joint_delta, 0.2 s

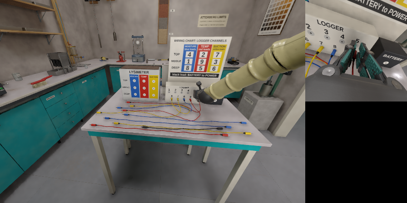R joints 142 17 15 104 20 34 142, 956 -233 970, 94 -3 -34, -3 -100 1, 12. Torso joints 442. Base. Camera 141 9 1319, 88 9 -47, 10 -99 0

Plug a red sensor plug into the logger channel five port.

R490495500480500490502488 B500500500
